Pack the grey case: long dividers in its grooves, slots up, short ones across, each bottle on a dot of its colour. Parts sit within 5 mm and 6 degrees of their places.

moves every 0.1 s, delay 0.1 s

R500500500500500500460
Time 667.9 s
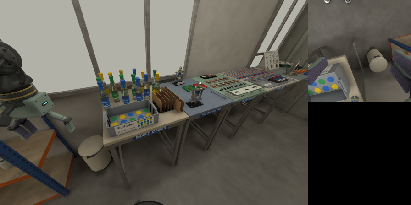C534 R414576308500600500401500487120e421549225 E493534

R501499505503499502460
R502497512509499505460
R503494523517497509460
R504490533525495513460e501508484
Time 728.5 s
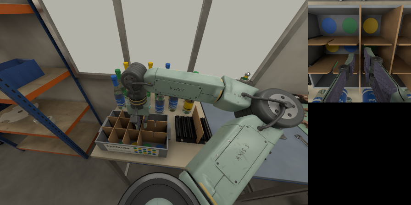C542 R488602322500600500401500510018e574553296 E506542

R533481505
R545491507
R553497508e525509459
R556500508e523503452
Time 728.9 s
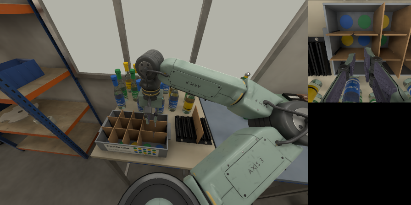C542 R502595324500600500401500511018e580555288 E506542

R557501508e518495449
R556501509e513497455
R557501509e511501460
R556501508e506497464
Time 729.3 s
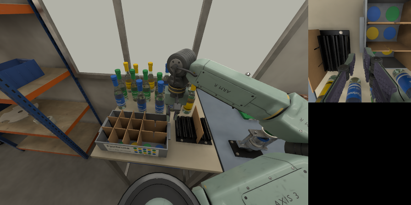C542 R526595328500600500401500511018e588555268 E506542

R555500509e505498469
R555500509e504502476
R550501508
R541501507
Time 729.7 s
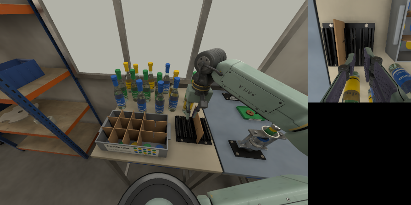C542 R549596331500600499401500511018e591556256 E506542

R527500504
R515500503
hold
hold
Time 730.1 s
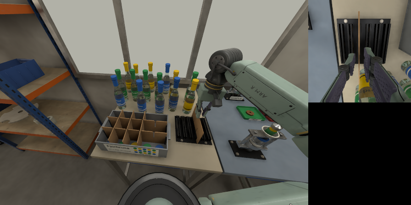C542 R559596333500600500401500510018e592559253 E506542

R499500500500499500500
hold
R500500500
hold
R500503500
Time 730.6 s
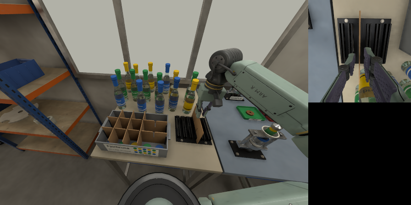C542 R559596333500600500400500510018e592559253 E506542

R500508500
R500516500
R500523500
R500525500501501500500
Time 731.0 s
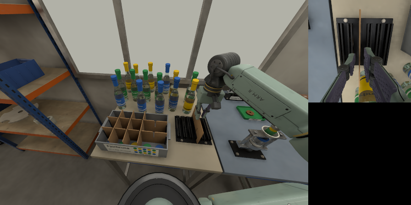C542 R559600333500600499400500510018e592561253 E506542

R500520500
R500513499
R500505500
hold
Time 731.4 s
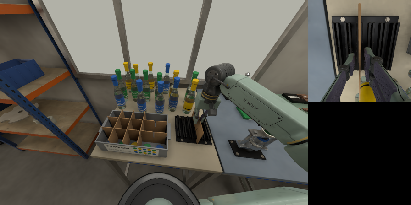C542 R559607333500600500401500511018e594565252 E506542

hold
R500500500500499500482
hold
R500500500500500500500
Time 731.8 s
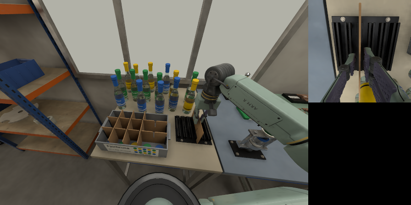C542 R559607333500600500400500510014e594565252 E506542

hold
hold
hold
hold
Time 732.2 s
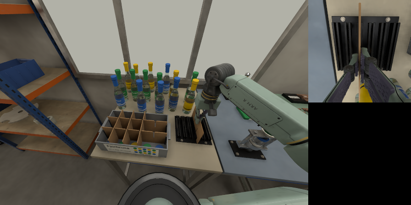C542 R559607333500600500401500510002e594565252 E506542

hold
R500497500
R500490500
R500480500
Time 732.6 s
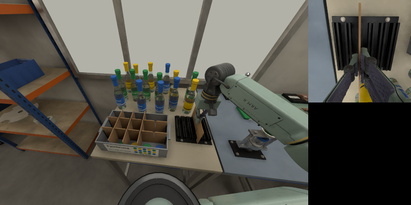C542 R559607333500600500401500510002e594565252 E506542

R500469500
R500459500
R500452500e492473504
R498455499
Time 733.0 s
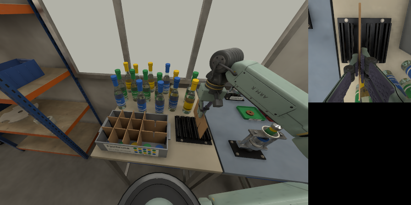C542 R559593333500600501401500510002e592560253 E506542

R496463499
R487477497499500500500
R474489495
R460497492498500500500
